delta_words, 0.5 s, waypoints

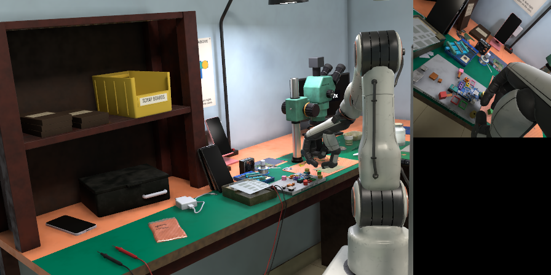R 350 513 1642, -2 100 2, -68 -3 74, 3, tips 24 49 154, 25 85 157, 9 62 105, -14 57 94, -30 55 85. Camera 560, -2 22 97, 100 8 0

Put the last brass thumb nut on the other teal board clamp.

R down 29 near 1 tipnear 1 close 1t500500500i500500500m500500500r500500499l500500500
